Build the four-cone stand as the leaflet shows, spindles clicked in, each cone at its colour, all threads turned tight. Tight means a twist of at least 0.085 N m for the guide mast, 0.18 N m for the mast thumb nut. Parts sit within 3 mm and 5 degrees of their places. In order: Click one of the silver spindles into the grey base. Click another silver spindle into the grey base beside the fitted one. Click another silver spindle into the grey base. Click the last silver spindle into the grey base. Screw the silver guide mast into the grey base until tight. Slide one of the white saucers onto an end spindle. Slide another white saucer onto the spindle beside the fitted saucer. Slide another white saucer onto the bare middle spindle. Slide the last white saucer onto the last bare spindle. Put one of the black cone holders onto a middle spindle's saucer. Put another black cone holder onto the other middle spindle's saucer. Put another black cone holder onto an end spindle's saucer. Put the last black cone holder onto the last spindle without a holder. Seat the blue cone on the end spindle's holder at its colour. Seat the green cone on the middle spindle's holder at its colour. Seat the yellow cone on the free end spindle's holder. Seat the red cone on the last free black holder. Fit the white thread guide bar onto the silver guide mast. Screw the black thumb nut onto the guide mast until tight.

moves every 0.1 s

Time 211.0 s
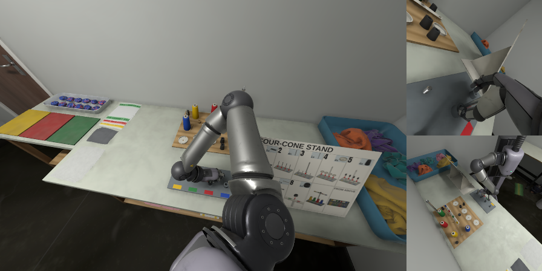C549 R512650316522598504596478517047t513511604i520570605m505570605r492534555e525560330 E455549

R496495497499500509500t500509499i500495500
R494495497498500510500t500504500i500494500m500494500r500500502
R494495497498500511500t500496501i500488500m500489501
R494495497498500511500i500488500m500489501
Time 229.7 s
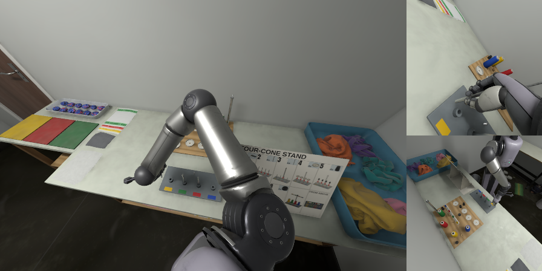C549 R448651324499600500500500600000t513532604i520544605m506544606r492535551e495555324 E455549

R498500500 B476484500
B488492500
hold
hold
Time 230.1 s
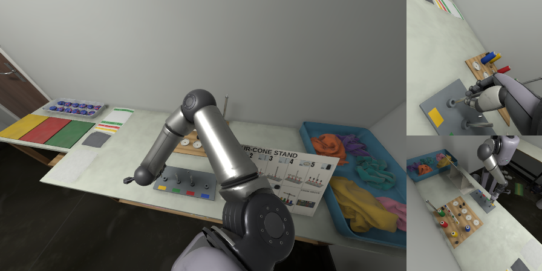C549 R448651324499600500500500600000t513532604i520544605m506544606r492535551e497555324 E455549

hold
hold
hold
hold
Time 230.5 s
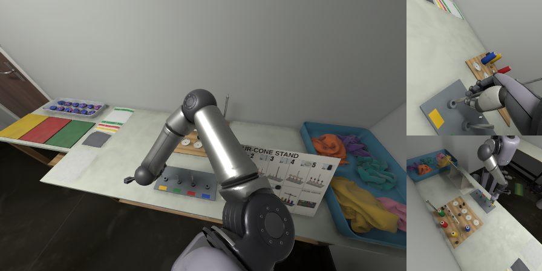C549 R449651324499600500500500600000t513532604i520544605m506544606r492535551e498555324 E455549

hold
R499501499
R501506500
R502513501
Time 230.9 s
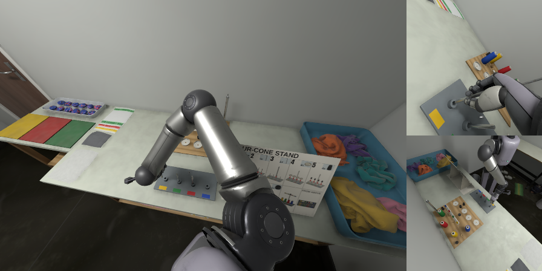C549 R449653325500600500500500600000t513532604i520544605m506544606r492535551e498556324 E455549

R503516502
R502516502500501499500
R502511501
hold
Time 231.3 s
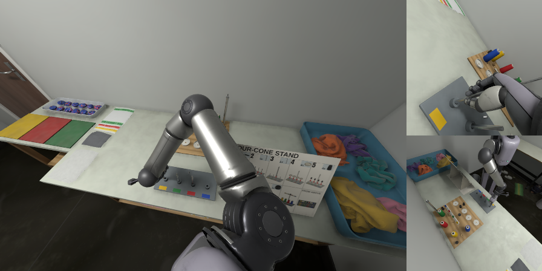C549 R450658325500600500501500600000t513532604i520544605m506544606r492535551e496559324 E455549

hold
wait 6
R502502501
R503505502
R503508502
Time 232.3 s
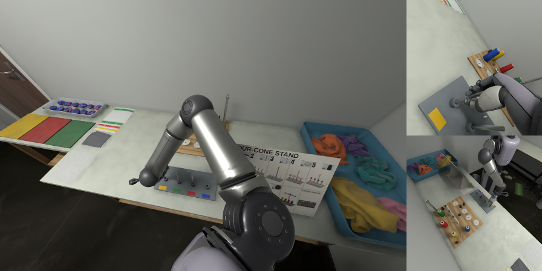C549 R450659326500600500501500600000t513532604i520544605m506544606r492535551e496560324 E455549

R502509501
hold
R500503499
hold
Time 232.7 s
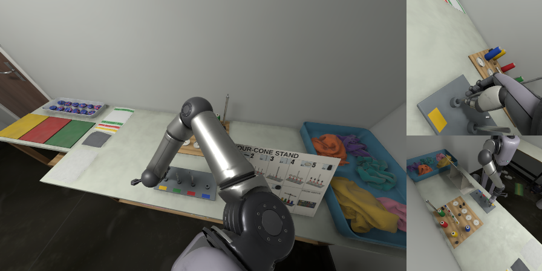C549 R451661326500600500501500600000t513532604i520544605m506544606r492535551e496562324 E455549

hold
hold
R499501498501499501500t500508498i499496499m499495497
R499502497t501509498m499494497r500500499
